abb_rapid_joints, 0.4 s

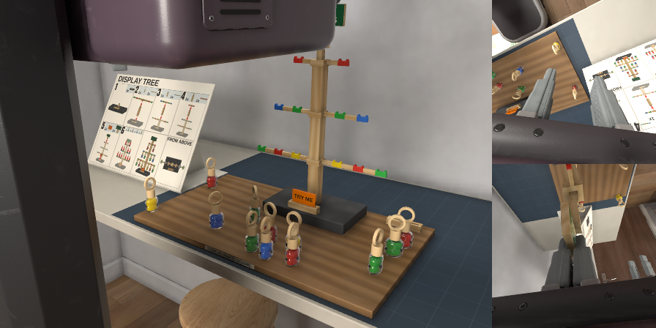R joints -11 38 4 92 -139 -49 71, 493 16 448, -1 50 -87, -100 -2 0, 7. L joints 41 16 32 117 -1 15 -75, 272 384 342, 0 0 -100, 56 83 0, 46. Torso joints 981. Base. Camera -295 -415 432, 74 59 -32, 62 -78 -1
T_ROB_R: MoveAbsJ [-11.3,38.0,4.3,91.9,-138.7,-48.5,71.3], vmax, fine, tool0;
T_ROB_R: g_MoveTo 7.3;
T_ROB_L: MoveAbsJ [41.4,15.9,31.9,117.2,-1.0,15.0,-74.7], vmax, fine, tool0;
T_ROB_L: g_MoveTo 46.0;
Set_torso [981.1];
Set_base [0.0,0.0,0.0];

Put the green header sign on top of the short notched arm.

T_ROB_R: MoveAbsJ [-11.4,37.7,4.4,92.1,-138.7,-48.3,71.3], vmax, fine, tool0;
T_ROB_R: g_MoveTo 0.1;
T_ROB_L: MoveAbsJ [41.4,15.8,31.9,117.2,-1.1,15.1,-74.6], vmax, fine, tool0;
Set_base [0.1,0.1,0.0];
